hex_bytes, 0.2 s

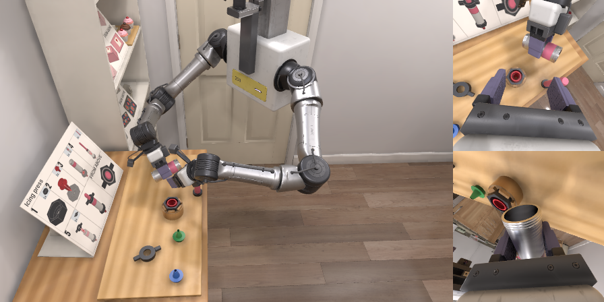R -220 908 924, 44 84 -32, -21 45 87, 45. L -146 821 823, -56 68 48, 64 -2 77, 76. Base. Camera 1031, 1 65 76, 100 -1 0

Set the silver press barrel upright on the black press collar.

8017A380488277D9C091184982681C84379A7A32FE800800800
